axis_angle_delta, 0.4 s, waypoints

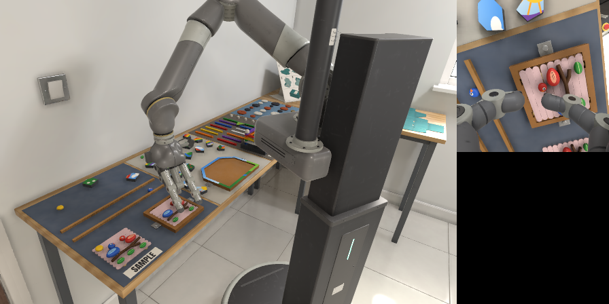R 234 416 866, 0 -7 -100, -99 -16 1, 20, tips 0 -23 158, 30 125 157, 0 21 160, -30 122 159. Base. Camera -552 644 1414, 78 -43 -45, -46 -88 4

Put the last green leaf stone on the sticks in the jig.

position: 11.6 0.7 0.0; rotation: 0.04 0.10 -0.99 23.8; gripper: 2.2; thumb: 0.0 -0.1 0.0; index: 0.0 0.0 0.0; middle: 0.0 0.1 0.0; ring: 0.0 0.3 -0.3
base: 0.0 0.0 0.0
